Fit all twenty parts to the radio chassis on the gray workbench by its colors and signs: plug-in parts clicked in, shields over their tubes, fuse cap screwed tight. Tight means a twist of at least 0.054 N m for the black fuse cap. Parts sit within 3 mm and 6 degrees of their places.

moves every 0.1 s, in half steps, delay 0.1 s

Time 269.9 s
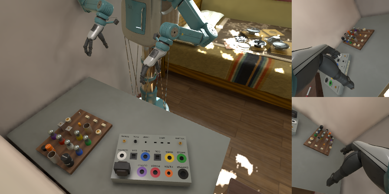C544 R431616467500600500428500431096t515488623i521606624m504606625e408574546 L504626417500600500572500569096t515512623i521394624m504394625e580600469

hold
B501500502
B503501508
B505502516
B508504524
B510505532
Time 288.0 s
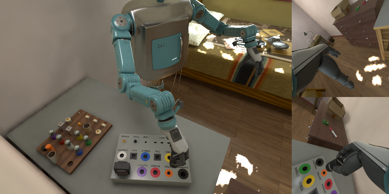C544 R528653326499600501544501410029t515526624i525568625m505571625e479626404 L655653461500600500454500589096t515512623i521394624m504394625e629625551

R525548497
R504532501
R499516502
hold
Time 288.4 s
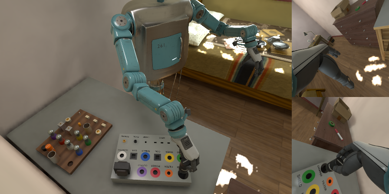C544 R535662325499600500548501413029t515526624i524568625m505571625e484625405 L655653461500600500454500589096t515512623i521394624m504394625e629625551

R500500500
hold
hold
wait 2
R504516498
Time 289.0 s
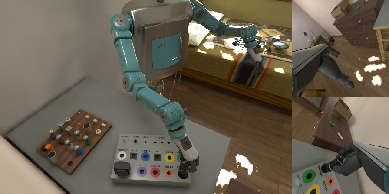C544 R535663325500600500548500412029t515526624i524568625m505571625e484625405 L655653461500600500454500589096t515512623i521394624m504394625e629625551

R506530495
R508526496
R504510498
R500502500
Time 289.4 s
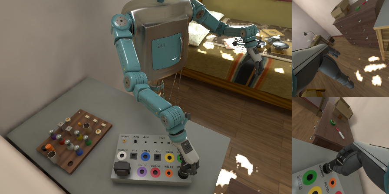C544 R536668324500600500548500412029t515526624i524568625m505571625e485625405 L655653461500600500454500589096t515512623i521394624m504394625e629625551

hold
hold
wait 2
R500504500
R500510500
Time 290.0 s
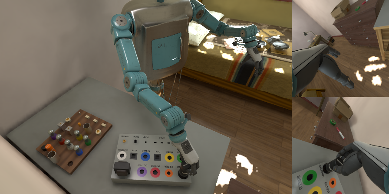C544 R536668324500600500548500412029t515526624i524568625m505571625e485625405 L655653461500600500454500589096t515512623i521394624m504394625e629625551

R502512501
R500510500
hold
R500500500
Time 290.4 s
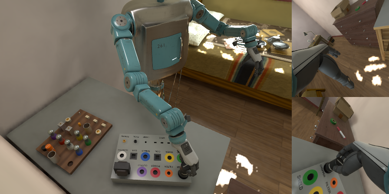C544 R536671324500600500548500412029t515526624i524568625m505571625e485625405 L655653461500600500454500589096t515512623i521394624m504394625e629625551

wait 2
R500506500t502531488i497484495m501482493
R499514502
R499526502
R499532504
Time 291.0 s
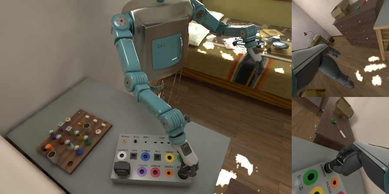C544 R536672324500600500548500412029t514526624i524568625m506571625e485626406 L655653461500600500454500589096t515512623i521394624m504394625e629625551

R497542508
R494552508t504532487i497484495
R494552508t505534486
hold
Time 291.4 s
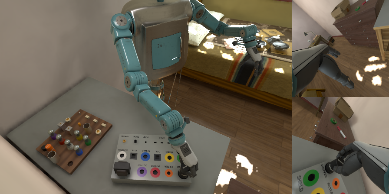C544 R537675324501600498548498412028t514526623i524567624m506571624e486626406 L655653462500600500454500589096t515512623i521394624m504394625e629625551

hold
hold
R493514502t503526491i498490497m499485496
R494494501t501509498i499496499m500495499
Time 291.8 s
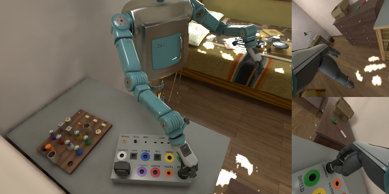C544 R537675324501600498549498413027t514527623i524566624m506572624e486627406 L655653462500600500454500589096t515512623i521394624m504394625e629625551

R496490499t500499500i500500499m500499500
R496490499t500499500i500501500m500501500
R496490499t500499500i500501500m500501500
R496490499t500498499i500501500m500502499
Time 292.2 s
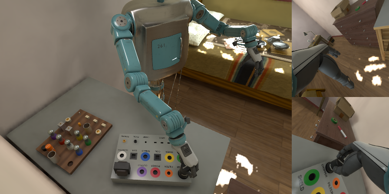C544 R537674324500600500549500413032t514524624i524569624m506574625e486626406 L655653461500600500454500589096t515512623i521394624m504394625e629625551

R496474499t500494500i499503500m500504499
R492452501500502500500i499505501m500504500
R466434509500508500500i499506501m500502501
R434430517500514500500t501498501i500503501m500499501
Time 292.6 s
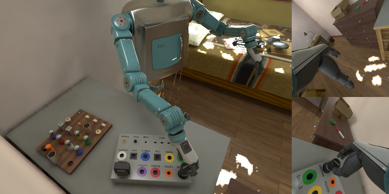C544 R535667324500600500547500412042t514519623i523574625m506578625e485626405 L655653461500600500454500589096t515512623i521394624m504394625e629625551

R401444528503520500500m500497500
R382462533503526500500m500498500
R371478537502528501500
R368488538502528501500
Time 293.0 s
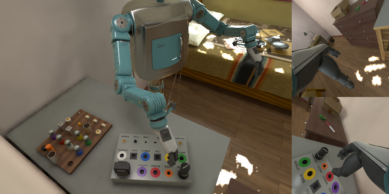C544 R514656330500600500533500406043t515518624i524576626m506576625e471633408 L655653461500600500454500589096t515512623i521394624m504394625e629625551

R368498538503530500500
R368502538501530498500
R367506539502530501500
R367506539502528501500
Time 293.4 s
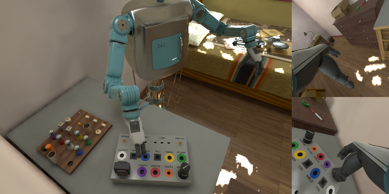C544 R486655338501600500512500401043t515518624i524576626m506576625e454640417 L655653461500600500454500589096t515512623i521394624m504394625e629625551

R367506539502528501500
R368506540502530501500
R368506540502530501500
R370504539502528501500
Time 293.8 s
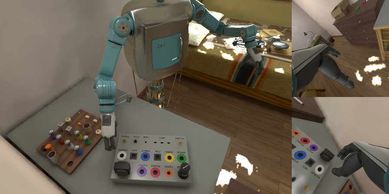C544 R455656347501600500489501401043t515518624i524576626m506576625e436643431 L655653461500600500454500589096t515512623i521394624m504394625e629625551

R371504540502528501500
R370506542500530500500
R372506543500530500500
R372508543500528503500
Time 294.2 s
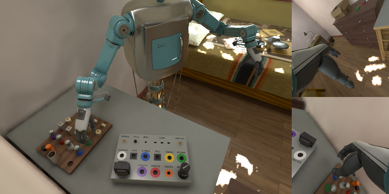C544 R431657355501600500470501404043t515518624i524576626m506576625e429644439 L655653461500600500454500589096t515512623i521394624m504394625e629625551

R372512543500528503500
R372518543502530501500
R374526543502528501500
R380536542502526501500
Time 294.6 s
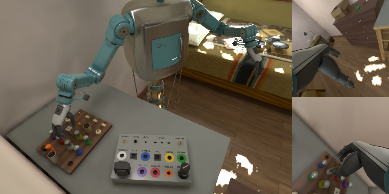C544 R404660364501600500451501413043t515518624i524576626m506576625e424644448 L655653461500600500454500589096t515512623i521394624m504394625e629625551

R395554538500524503500
R416570531500520503500
R451564518500512500500
R481546505
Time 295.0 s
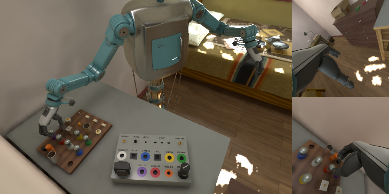C544 R384671371501600501438501421043t515518624i524576626m506576625e423644454 L655653461500600500454500589096t515512623i521394624m504394625e629625551

R497526500
hold
hold
R501502498
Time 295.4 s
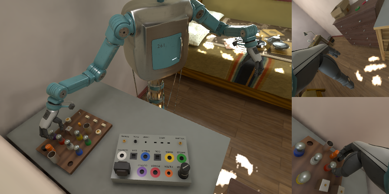C544 R382676372501600501438501422043t515518624i524576626m506576625e424645455 L655653461500600500454500589096t515512623i521394624m504394625e629625551

hold
R500500500
hold
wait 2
R502526501499502502500t500501500i500499500
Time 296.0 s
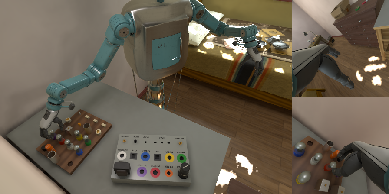C544 R382676372501600501438501422043t515518624i524576626m506576625e424645455 L655653461500600500454500589096t515512623i521394624m504394625e629625551

R502550501t501509499i500495499m500496499
R502550501t500502500i500497500m500498500
R500532500t500507499i500496499m500496499
R500516500t501515497i499492499m500492498
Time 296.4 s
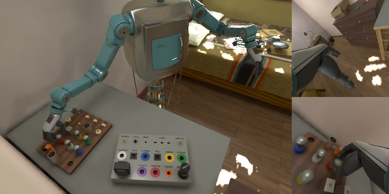C544 R383684372500600500437500422035t516522624i524572625m506574625e426647456 L655653461500600500454500589096t515512623i521394624m504394625e629625551

Rt500498500i500501500m500499500
Rm500502501
Rt499490502
Rt499496501
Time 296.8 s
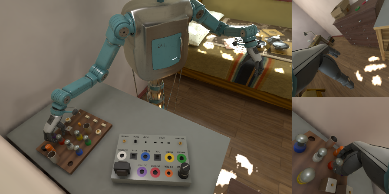C544 R383686372500600500437500422034t515523624i523572625m506572625e427647456 L655653461500600500454500589096t515512623i521394624m504394625e629625551

Rt500505500i500494500m500495500
Rt500512500i500489500m500489500
Rt500512500i500489500m500488500
Rt500505499i500499499m500498499
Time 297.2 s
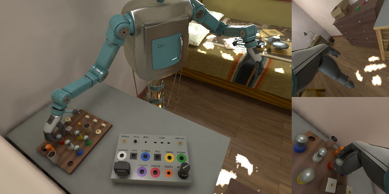C544 R383686372500600500437500422024t515527625i524566626m506566625e427647456 L655653461500600500454500589096t515512623i521394624m504394625e629625551

Rt502518494i499494498m500494497
Rt504532486i498487495m499488493
Rt504535484i497483494m499484492
Ri497482493m499483492
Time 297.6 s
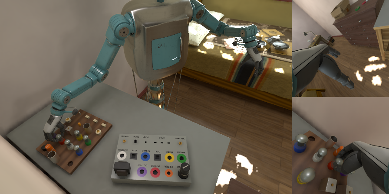C544 R383686372500600500437500422020t516531623i524566625m506566625e427647456 L655653461500600500454500589096t515512623i521394624m504394625e629625551

R500486500t503533485i497480493m500481492
R500464500
R512432494500498500500
R533404487502492501500
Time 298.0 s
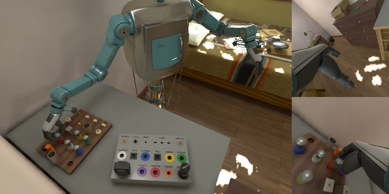C544 R383681372500600500437500422020t516531624i524566625m507566625e426647456 L655653461500600500454500589096t515512623i521394624m504394625e629625551

R558398476500486500500
R588414464500482500500
R610436455500478500500
R620454451500474500500
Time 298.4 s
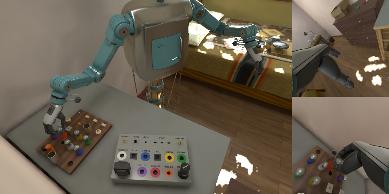C544 R397662366499600500446500416020t515531624i524565625m507566625e424644452 L655653461500600500454500589096t515512623i521394624m504394625e629625551

R626472450501472498500
R628484451501472498500
R629492450501472498500
R629498450498472499500
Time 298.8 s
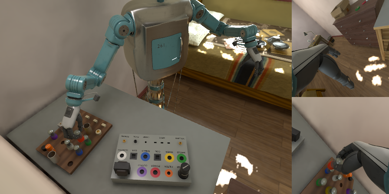C544 R424656356499600501463500407020t515531624i524565625m507566625e427644442 L655653461500600500454500589096t515512623i521394624m504394625e629625551

R629502450498472499500
R630504451500472497500
R630506451500472497500
R630508451498472499500
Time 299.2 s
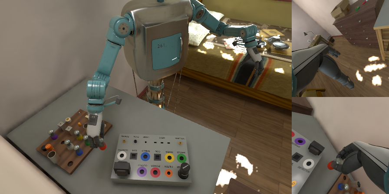C544 R451657345500600501483500401020t515531624i524565625m507566625e435643431 L655653461500600500454500589096t515512623i521394624m504394625e629625551

R629508453498472499500
R629508453498472499500
R629510453500470500500
R629516453500472500500
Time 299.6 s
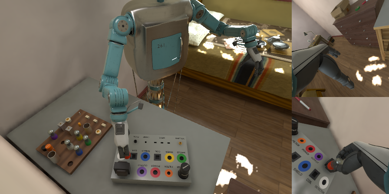C544 R478658335499600500503500400020t515531624i524565625m507566625e448641420 L655653461500600500454500589096t515512623i521394624m504394625e629625551

R621530457498474499500
R606548463500476497500
R575554474500484497500
R538548486498492499500
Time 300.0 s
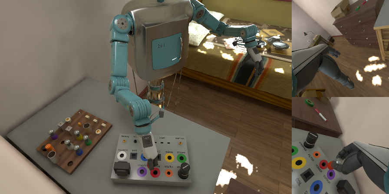C544 R504667326499600501522501403020t515531624i524565625m507566625e465636411 L655653461500600500454500589096t515512623i521394624m504394625e629625551

R511536496
R500520500
hold
hold
